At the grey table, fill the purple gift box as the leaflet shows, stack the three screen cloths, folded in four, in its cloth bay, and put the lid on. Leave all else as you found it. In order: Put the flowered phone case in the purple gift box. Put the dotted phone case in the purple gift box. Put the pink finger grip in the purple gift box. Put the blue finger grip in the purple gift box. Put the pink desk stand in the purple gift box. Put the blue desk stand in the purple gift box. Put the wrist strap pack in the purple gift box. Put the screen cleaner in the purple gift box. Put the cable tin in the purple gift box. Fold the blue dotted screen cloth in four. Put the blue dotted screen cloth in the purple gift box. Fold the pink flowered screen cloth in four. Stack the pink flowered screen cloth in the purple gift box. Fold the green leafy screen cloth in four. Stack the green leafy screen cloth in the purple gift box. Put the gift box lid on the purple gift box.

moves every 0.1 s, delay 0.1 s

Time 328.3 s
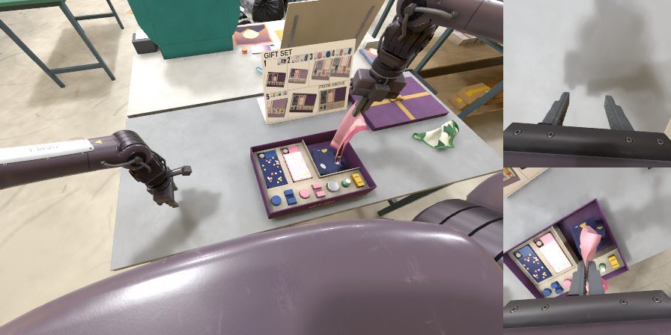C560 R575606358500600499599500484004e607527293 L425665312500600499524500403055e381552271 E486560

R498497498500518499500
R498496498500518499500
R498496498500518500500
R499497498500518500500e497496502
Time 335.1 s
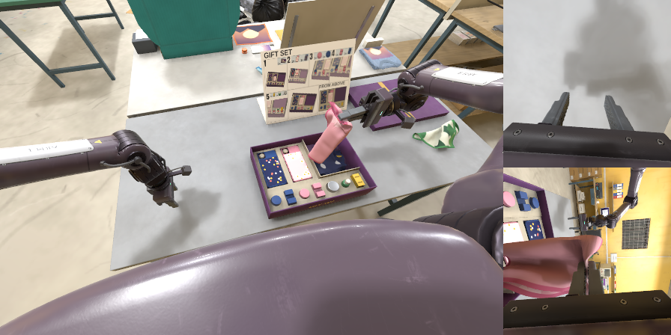C560 R561608355404517476483401497004e604547302 L425664312500600499524500403055e381551271 E486560

hold
hold
hold
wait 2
R497496497503499497500
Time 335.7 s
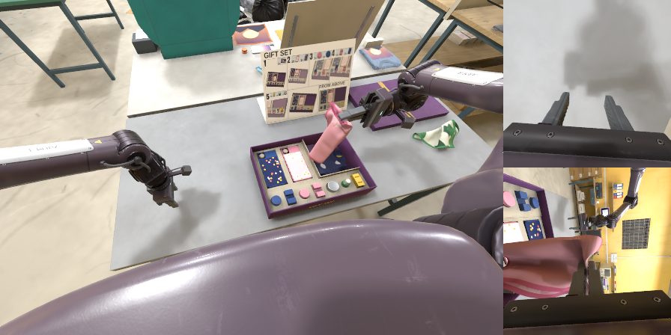C560 R561608355404517476483401497004e604547302 L425664312500600499524500403055e381551271 E486560

R493494497506499493500
R491491497508498490500
R490489497509497489500
R489489497509497487500
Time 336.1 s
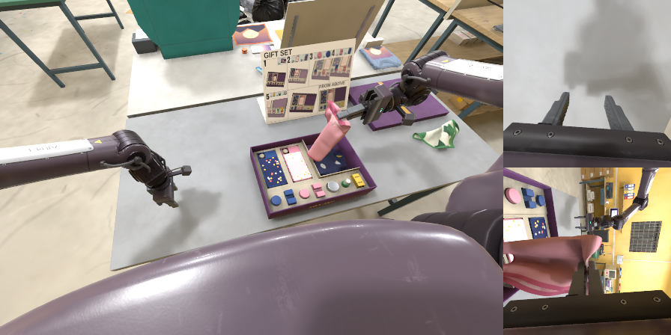C560 R559606354406525477477403491004e606544299 L425664312500600499524500403055e381551271 E486560

R488489497510497487500
R487489497511497487500
R486491497511497487500
R483492496511494488500
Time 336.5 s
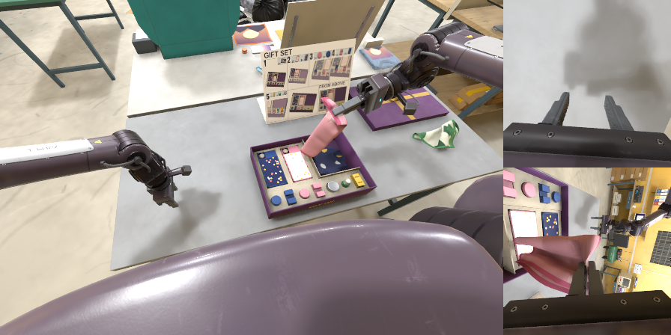C560 R555602354414546478460412475004e610540293 L425664312500600499524500403055e381551271 E486560

R481494496511491490500
R478496497511489491500
R476497498511489492500
R476498497511489492500
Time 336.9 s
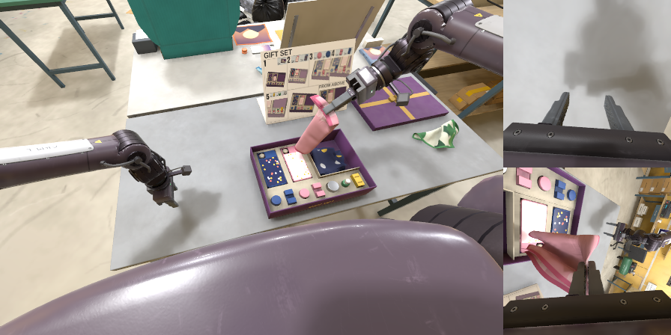C560 R547599353426563479449426457004e610538292 L425664312500600500524500403055e381552271 E486560

R476499496511489492500
R476498497511489492500
R476498497511489492500
R476498498511489493500
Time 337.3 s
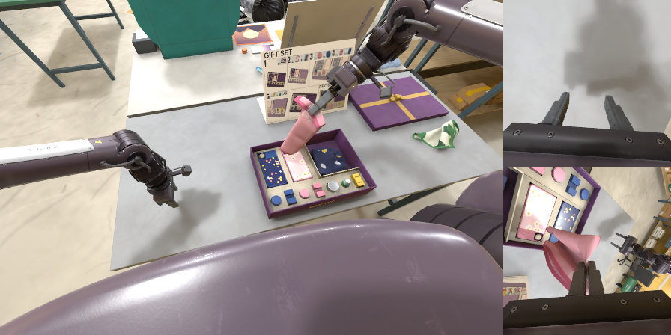C560 R537599352438575478450441437004e607534296 L425664312500600499524500403055e381551271 E486560

R476498498511489493500
R476498498511489492500
R476498498511489492500
R476499498511489492500
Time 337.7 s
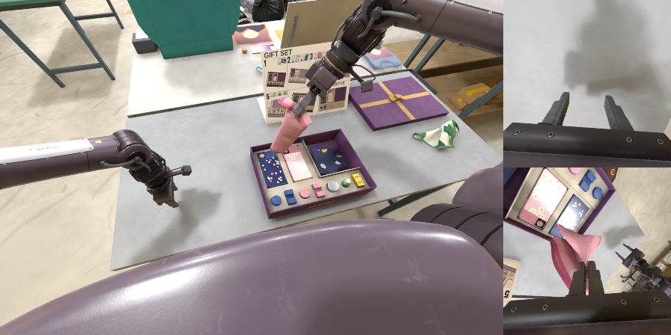C560 R526598352451585482457458420004e601529301 L425664312500600499524500403055e381551271 E486560

R475499499511489492500
R473499500510488493500e472483516
R472499500508488493500
R471500501506488493500
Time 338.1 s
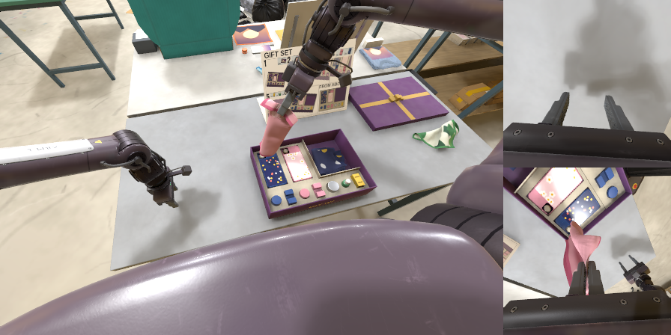C560 R515598352464593489468477408004e592523307 L425664312500600499524500403055e381551271 E486560

R469501501505488493500
R468501501504488493500
R468502502504488493500
R468502502504488493500
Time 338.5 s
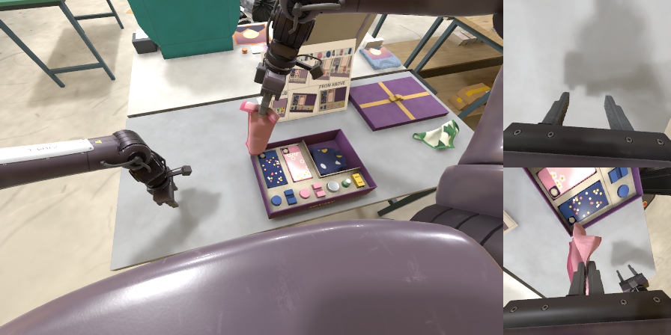C560 R502599353477597492484488402004e576517314 L425664312500600499524500403055e381551271 E486560

R468501502505488493500e449490508
R469501503505488493500e448491504
R469502503504488493500e447496502
R471506503504488493500e450500500
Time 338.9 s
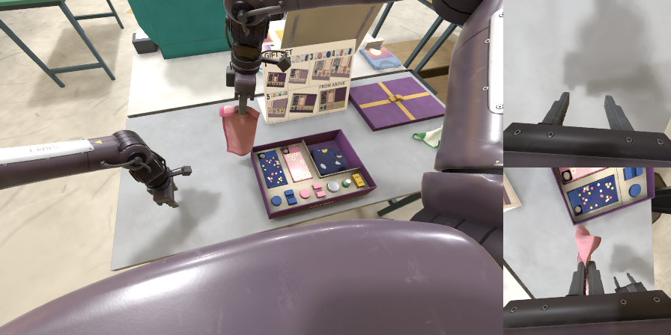C560 R486600355491599495504496400004e555513317 L425665312500600500524500403055e382552271 E486560

R475509505504489494500e454504498
R479515506503492497500e463510500
R483521506501495499500
R488522507501497501500
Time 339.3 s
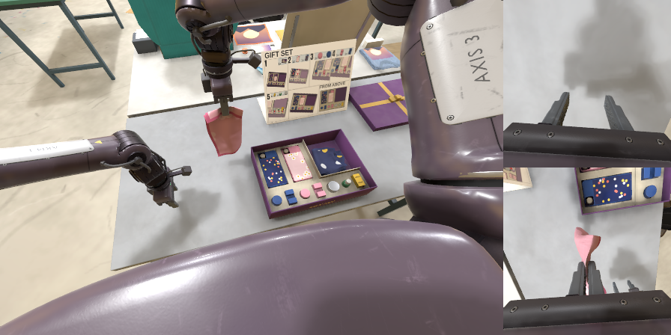C560 R474605357500600499520499402004e536514317 L426665312500600500524500403055e382552271 E486560

R491522507500498501500
R494518505500498500500
R496512502
R498505500
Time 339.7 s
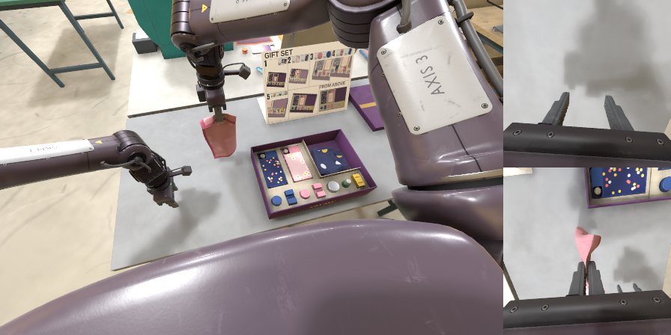C560 R469614360500600499523499403004e528521318 L426665312500600499524500403055e382552271 E486560

R501501499
hold
hold
hold
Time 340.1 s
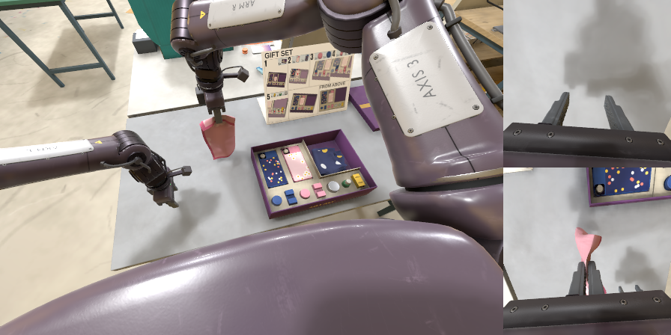C560 R468616361500600500524500403004e528522318 L426665312500600500524500403055e382552271 E486560

hold
R502500499
R503500499
hold
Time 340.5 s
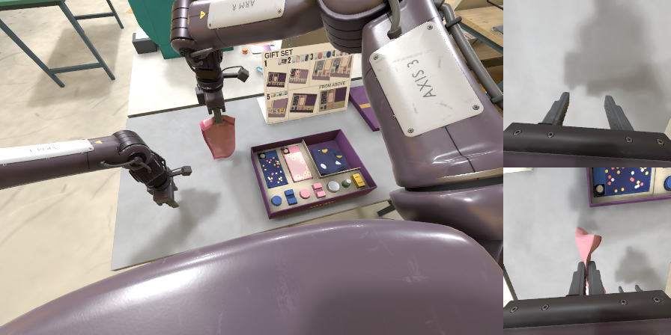C560 R468616361500600500524500403004e528522318 L426665312500600500524500403055e382552271 E486560

R503499499
hold
hold
R501504498
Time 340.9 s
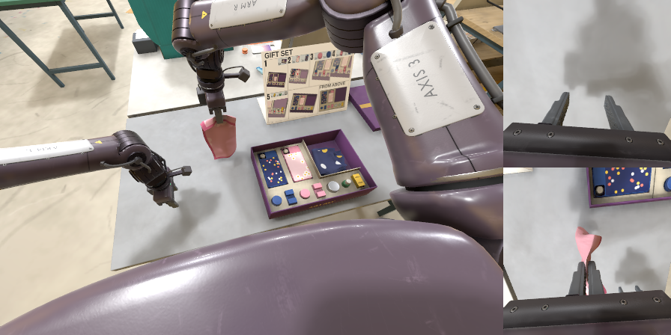C560 R469616361500600500524500403004e528522318 L426665312500600500524500403055e382552271 E486560

R502509496
R503513494
R503515492
R504516490
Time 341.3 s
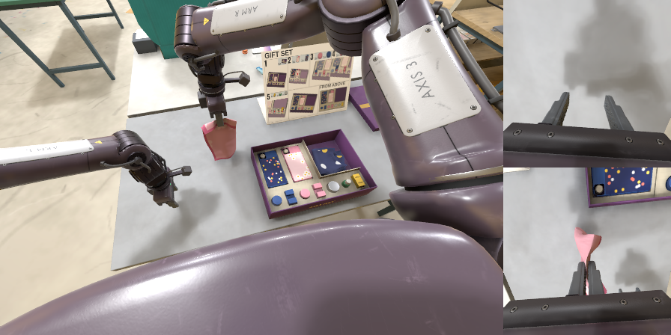C560 R469620360500600500524500403004e529524319 L426665312500600500524500403055e382552271 E486560

R504515489
R504515486
R505515485
R505514485
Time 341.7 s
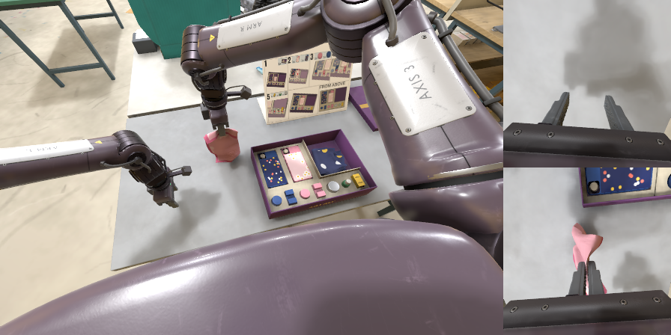C560 R470626356500600500524500403004e531527321 L426665312500600500524500403055e382552271 E486560

R505514485e502505502
R505514485e502503501
R504513486e502506502
R505514485
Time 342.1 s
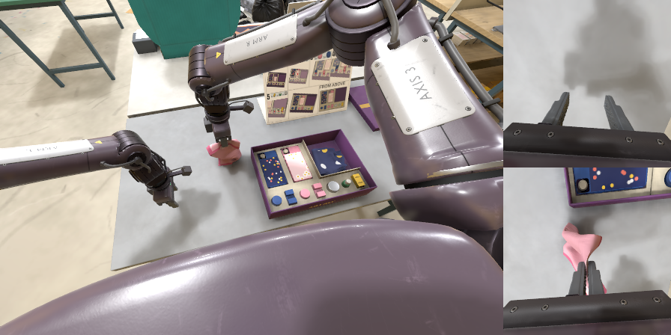C560 R471633350500600500524500403004e533529322 L426665312500600500524500403055e382552271 E486560

R505514485
R504514485
R504514485
R505514485
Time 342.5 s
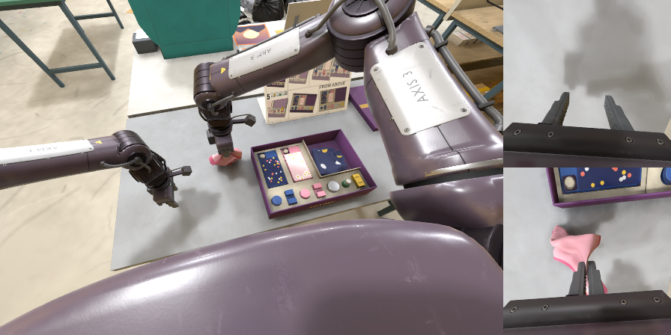C560 R473640344500600500523500403004e535532323 L426665312500600500524500403055e382552271 E486560

R505514486
R505513486
R505513485
R504514484
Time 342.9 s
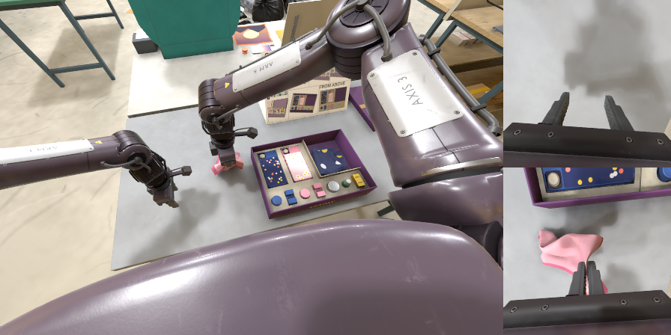C560 R474646338500600500524500403004e536535324 L426665312500600500524500403055e382552271 E486560

R504513485
R505513484e499507501
R505512484e500505501
R505511483e500506501
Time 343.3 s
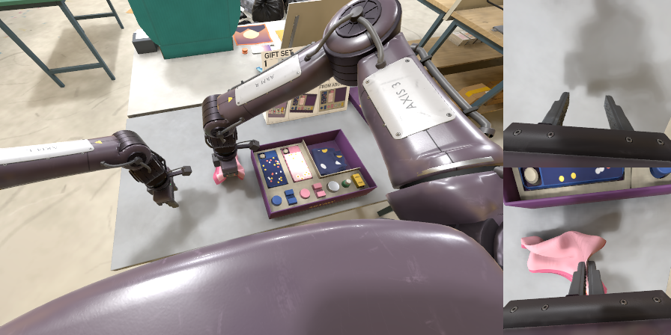C560 R476652331500600500523500403004e536539325 L426665312500600500524500403055e382552271 E486560

R505511483e500509501
R505511483e500508501
R505511483e497507500
R505511483
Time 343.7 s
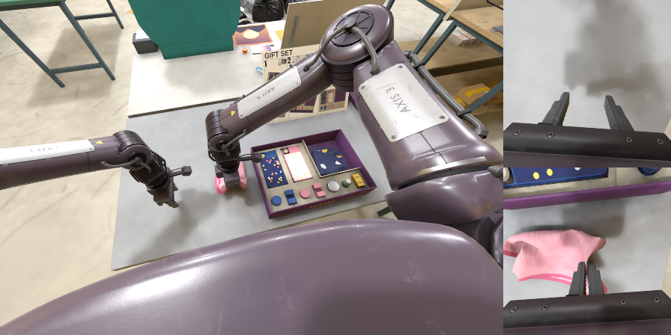C560 R478659323500600500523500403004e536542325 L426665312500600499524500403055e382552271 E486560

R505511483
R505511483e502515501
R505510482e505518502
R506508482e506515501
